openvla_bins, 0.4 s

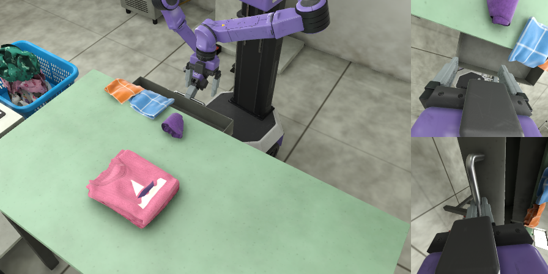R -79 -168 1700, -45 89 -12, -27 -26 -93, 12. L -16 -180 1387, -13 78 61, -89 -36 27, 94. Base. Camera 1835, 0 -65 -76

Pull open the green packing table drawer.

131 125 130 128 128 128 22 128 128 128 128 128 128 255 128 128 128
